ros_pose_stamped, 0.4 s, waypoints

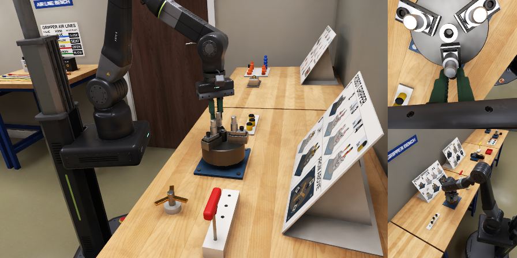R 466 -180 136, 0 0 -100, -97 -25 0, 12. Base. Camera 459 -1055 495, -7 91 -41, 100 4 -8
pose: {position: {x: 0.4660, y: -0.1800, z: 0.1355}, orientation: {x: -0.792, y: 0.610, z: 0.000, w: 0.000}}
gripper: {position: 0.0121}
base: {forward: 0.0000, left: 0.0000, turn_left: 0.000}

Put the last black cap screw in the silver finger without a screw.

pose: {position: {x: 0.4658, y: -0.1797, z: 0.1358}, orientation: {x: -0.792, y: 0.610, z: 0.000, w: 0.000}}
gripper: {position: 0.0261}
base: {forward: 0.0000, left: -0.0001, turn_left: 0.000}
